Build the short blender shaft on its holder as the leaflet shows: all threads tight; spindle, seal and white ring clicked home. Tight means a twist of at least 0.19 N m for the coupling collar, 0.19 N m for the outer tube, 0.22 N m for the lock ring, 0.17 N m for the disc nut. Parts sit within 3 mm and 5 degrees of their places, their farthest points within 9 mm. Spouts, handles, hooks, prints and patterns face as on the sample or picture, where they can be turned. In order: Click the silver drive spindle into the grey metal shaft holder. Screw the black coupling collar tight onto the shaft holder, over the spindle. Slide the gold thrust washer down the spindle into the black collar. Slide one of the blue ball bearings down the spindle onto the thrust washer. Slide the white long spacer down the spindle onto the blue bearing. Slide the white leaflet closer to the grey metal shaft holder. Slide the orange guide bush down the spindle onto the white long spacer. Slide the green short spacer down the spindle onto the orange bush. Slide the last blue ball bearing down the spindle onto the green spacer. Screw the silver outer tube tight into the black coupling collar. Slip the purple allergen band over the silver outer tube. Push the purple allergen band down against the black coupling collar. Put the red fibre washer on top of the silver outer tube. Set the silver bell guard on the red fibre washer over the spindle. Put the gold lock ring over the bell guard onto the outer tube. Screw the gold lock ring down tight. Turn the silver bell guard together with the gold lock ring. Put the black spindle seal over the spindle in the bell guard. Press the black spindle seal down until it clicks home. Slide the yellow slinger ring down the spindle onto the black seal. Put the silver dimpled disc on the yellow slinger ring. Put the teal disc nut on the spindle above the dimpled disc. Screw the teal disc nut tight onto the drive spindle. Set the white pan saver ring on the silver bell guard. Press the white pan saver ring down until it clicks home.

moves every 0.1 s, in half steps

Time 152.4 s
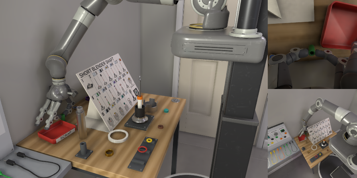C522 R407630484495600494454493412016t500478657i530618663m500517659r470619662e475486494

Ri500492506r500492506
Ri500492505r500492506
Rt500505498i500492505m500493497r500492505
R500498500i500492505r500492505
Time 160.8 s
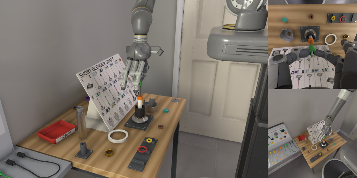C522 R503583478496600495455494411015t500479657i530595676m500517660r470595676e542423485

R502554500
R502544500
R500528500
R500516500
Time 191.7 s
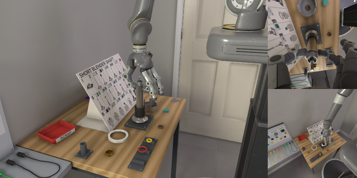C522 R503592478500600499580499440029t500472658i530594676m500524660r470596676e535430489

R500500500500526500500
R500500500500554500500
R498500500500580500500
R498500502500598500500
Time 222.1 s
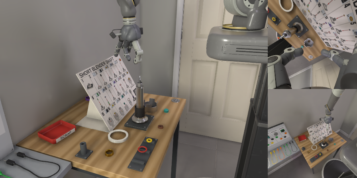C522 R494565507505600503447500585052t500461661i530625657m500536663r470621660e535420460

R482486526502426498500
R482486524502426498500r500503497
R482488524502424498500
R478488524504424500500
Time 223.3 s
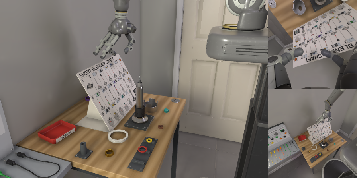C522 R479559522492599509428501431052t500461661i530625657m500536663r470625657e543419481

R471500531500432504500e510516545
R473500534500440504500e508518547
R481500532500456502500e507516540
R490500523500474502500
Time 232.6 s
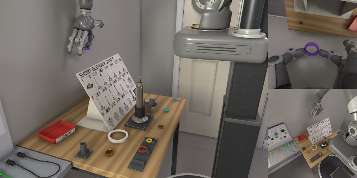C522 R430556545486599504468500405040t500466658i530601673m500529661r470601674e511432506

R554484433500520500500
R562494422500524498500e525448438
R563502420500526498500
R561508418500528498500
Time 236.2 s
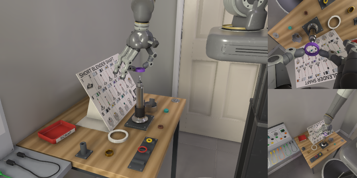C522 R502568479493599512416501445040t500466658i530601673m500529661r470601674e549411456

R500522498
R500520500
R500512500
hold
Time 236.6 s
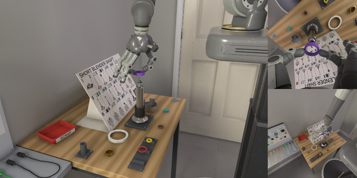C522 R502572479494599512416501445040t500466658i530601673m500529661r470601674e545413456

hold
hold
R502508500504500500500t500505498i500500501m500492497
R502520500506500497500t500507497i500498502m500489495r500499500
R500536498i500496502r500498501
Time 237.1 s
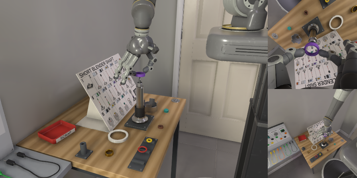C522 R502574479494599514416503445039t500466658i530601673m500528660r470600674e542415454

R498550500t500508497i500495502m500488496r500497501
R500548502i500496502m500489497r500496502
R500538500
R500526500i500498501r500497501
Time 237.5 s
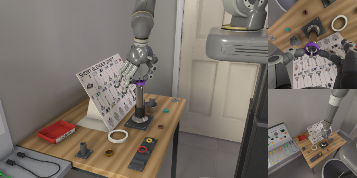C522 R502584479495599514416504445038t500466658i530596676m500527660r470596676e533422454

R500518500
R500522500504500502500
R502528500508500505500
R502528498513500509500
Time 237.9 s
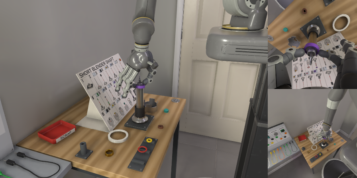C522 R502588479493598517416503445039t500466658i530594676m500527660r470594676e528426449

R502522498517500511500
R502522498519500512500m500488496
R500528500521500514500e476554390
R500532500525500516500e479572377
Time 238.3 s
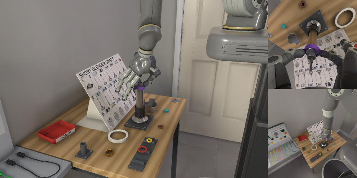C522 R502590479485594530416503446040t500466654i530594676m500529658r470594676e525432429

R500538500530500519500e484592363
R498540500534498521500e492610356
R498536500534498521500e507620355
R498542502530500519500e515626370
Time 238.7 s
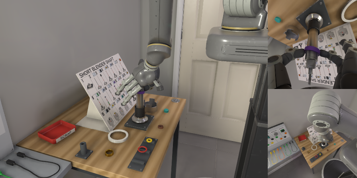C522 R502596479472582550415504447040t500466655i530594676m500529659r470594676e525452400

R498556502517500513500e501612422
R498564502
R498558502
R498546502
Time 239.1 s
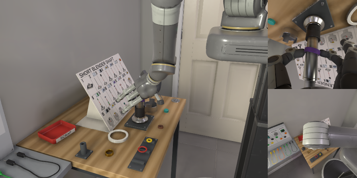C522 R502607480468576556415503447040t500466655i530594676m500529659r470594676e524469389

R498536502
R498528502
R498522502
R498518502
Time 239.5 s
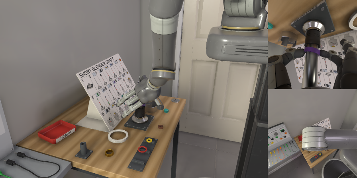C522 R502611480468576556415503447040t500466656i530594676m500530659r470594676e523474389

R498514502
hold
hold
R498504502t500507500m500487497
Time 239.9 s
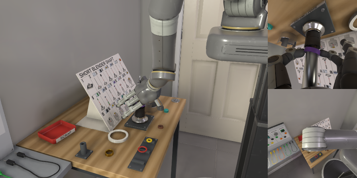C522 R502612480468576556415503447040t500466656i530594676m500530659r470594676e522475389

R500500502t500503500m500494499
R500500502t500499500m500499500
Rt500498499m500501499
R500496502t500497501m500502499
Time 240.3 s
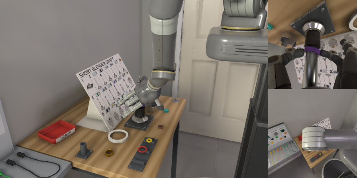C522 R502612480468576556415503447044t500465656i530594676m500531660r470594676e523475389

R500492502t500496503m500503500
R500490502t500495507i500511494m500506505r500511494
R500490500t500497505i500517491r500520489
R500492500i500517491r500520489
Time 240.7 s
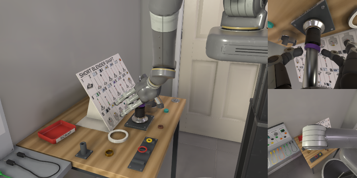C522 R502610480468576556415503447054t500460661i530606670m500537664r470608669e523473390

Ri500516490r500515490
R500500500i500514489r500512491
Rt500505496i500512490m500495495r500510492
Rt500506495
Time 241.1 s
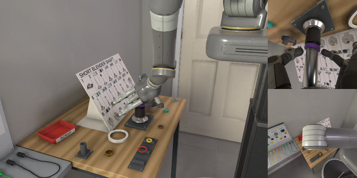C522 R502609480468576556415503447050t500463661i530622659m500535662r470624658e523472390

Rt500504496i500504497m500495496
Rm500496499
Rm500495500
Rt500501500m500495500
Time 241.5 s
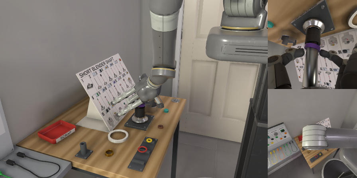C522 R502609480468576556415503447041t500465657i530625657m500530660r470625657e523472390

Rt500502501m500495500
Rt500503501m500501500
Rt500506501
Rt500502499m500496498
Rt500505498i500497503m500489496r500497503
Rt500507496i500493506m500484494r500493506
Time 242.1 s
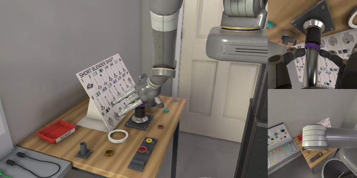C522 R502609480468576556415503447039t500468658i530625657m500529660r470625657e523472390

Rt500509496i500491508m500484494r500491508
Ri500492507m500485494r500492507
Ri500492506r500492506
Ri500492506r500492506
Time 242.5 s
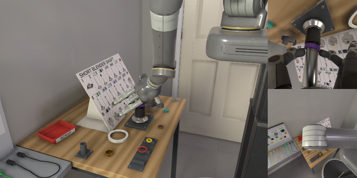C522 R502609480468576556415503447038t500467658i530614666m500529660r470614666e523472389

Rr500494504
R500502500
R500506500
R500512500i500499500r500497502
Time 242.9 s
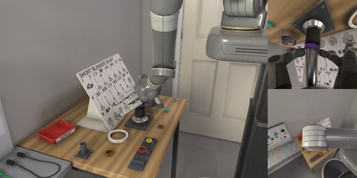C522 R502609480468576556415503447038t500467658i530609670m500529660r470608670e523473389

R500518500
R500522500
R502522500i500495503m500486496
R502522500i500493504
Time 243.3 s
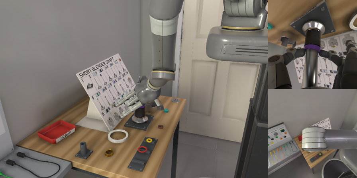C522 R502612480468576556415503447039t500468657i530607670m500529659r470605672e522475389

R500520500
Rm500484495r500501499
Ri500497501
hold
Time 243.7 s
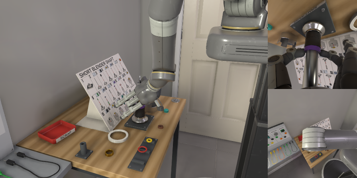C522 R502613480468576556415503447039t500468656i530600674m500530659r470605672e522476389

R500512498t500507499m500488497r500499501
R500506498t500502499i500501500m500495499r500499501
R500500498t500499500i500502499m500500501
R503494494t500498500m500502500
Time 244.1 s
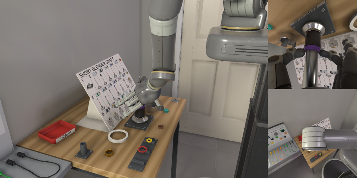C522 R502612480468577556415503447041t500467657i530600674m500530660r470605672e522475390

R509488485t500499500m500500499
R512486473494500497500t500499500m500500499
R511490463487496493500i500507496m500501500r500506496
R508500453485478489500i500515491r500512491
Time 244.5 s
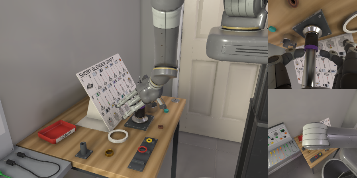C522 R504610474469580552416503446043t500465657i530601673m500531659r470606672e524468390

R509508445483458485500t500500501i500516490m500502501r500512491
R509514439483444483500i500516489r500509493
R507516437482434481500t500500501i500511491r500510492
R505518439484430479500
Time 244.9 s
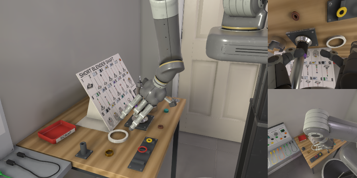C522 R506613460464589528444504417044t500465657i530620661m500533660r470619662e519462400

R503518442486430479500i500504496r500506495
R501518442490430479500
R497516442492430479500
R497516442496430476500
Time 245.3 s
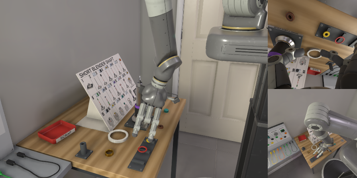C522 R507617447471596504495502400045t500465658i530624657m500533660r470625657e516459407

R495514444500430476500
R493514444502430478500
R491514445504430480500
R491514445508430481500
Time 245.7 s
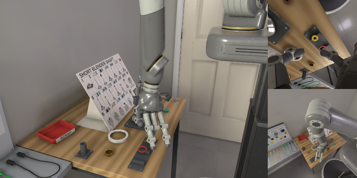C522 R506620434488599495548501412045t500465658i530624657m500533660r470625657e516457409

R493516444511432483500e497494510
R494518450511436487500e491500517
R493518460509444491500
R496516476504462496500
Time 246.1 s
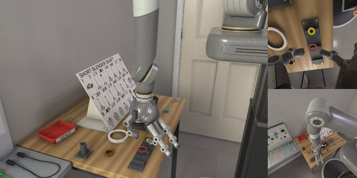C522 R505624423499600500584501445045t500465658i530624657m500533660r470625657e515457411

R499514488500478498500
R502508496500490498500
R500502500500496500500
hold
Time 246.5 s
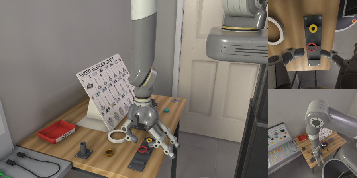C522 R504626422500600500589500455045t500465658i530624657m500533660r470625657e515459410

hold
R502506498
R500512500
R500520500
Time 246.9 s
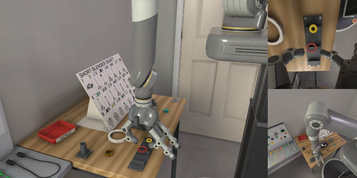C522 R504627422500600500589500455045t500465658i530624657m500533660r470625657e515460409

R500524500
R500520500
R502512500
R502506500
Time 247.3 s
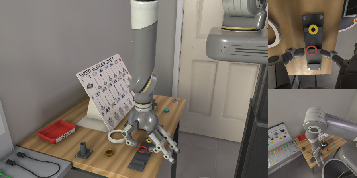C522 R505631422500600500589500455045t500465658i530624657m500533660r470625657e514465406

hold
hold
Rt500506500m500496500
Rm500495500
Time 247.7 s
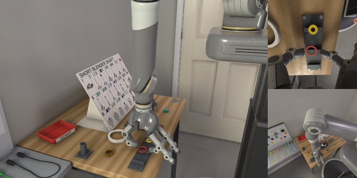C522 R505632422500600500589500455041t500467658i530624657m500531660r470625657e514465405

Rt500506500m500495500
Rt500504500m500495500
Rt500503500m500495500
Rm500495500
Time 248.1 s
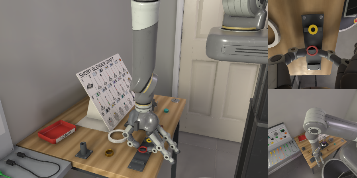C522 R505631422500600500589500455030t500472658i530624657m500525660r470625657e515465405

Rt500503500m500495500
Rt500503500m500495500
Rt500500499i500499501m500498499
Rt500501498i500495504m500495497r500496503
Ri500493506r500492507
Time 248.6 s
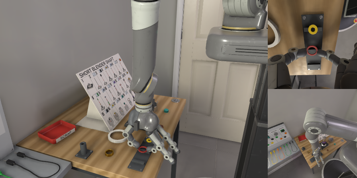C522 R505631422500600500589500455028t500472658i530623658m500523660r470624658e514465405

Rt500504498i500492506m500494497r500492507
Ri500492506m500495498r500492506
Ri500492506r500493505
Ri500492505
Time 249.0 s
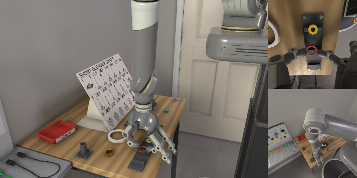C522 R505631422500600500589500455028t500472658i530614665m500523660r470613666e515465405

R500498500i500492505r500493504
R500488500i500492505r500493504
R498476504r500493504
R500458522i500494503r500493504
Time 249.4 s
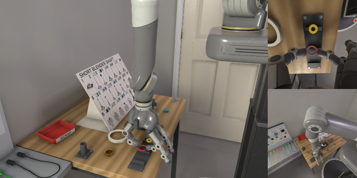C522 R504629422500600500589500455028t500472658i530605671m500523660r470606670e515462407

R499444540
R497434554
R497430562e505430582
R500428566e521432552
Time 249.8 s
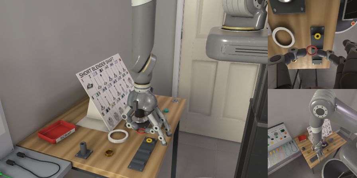C522 R504615433500600500589501455028t500472658i530600673m500523660r470601673e516448421

R502428564e534440523
R503426560e541444508
R503426560e544446502
R503426562e546450500
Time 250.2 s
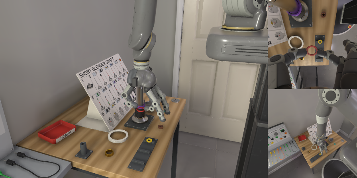C522 R504598446499600500589500455028t500472658i530600673m500523660r470601673e524434425

R501424562e546452500
R501424560e546456502
R503428562e543460506
R502436568e535468513
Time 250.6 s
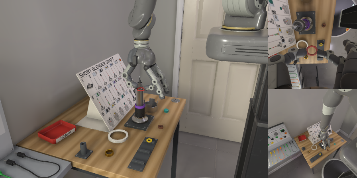C522 R504581460500600500589500455028t500472658i530600673m500523660r470601673e535424428

R500444570e526476518
R498460566e512486519
R497476558e500494520
R498494544e491504517
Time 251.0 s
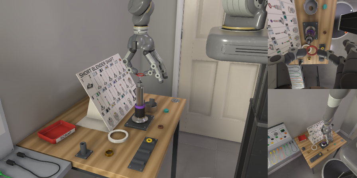C522 R504572475500600500589500455028t500472658i530600673m500523660r470601673e538420433

R498506526e487508511
R499506512e490506505
Re498502500
hold
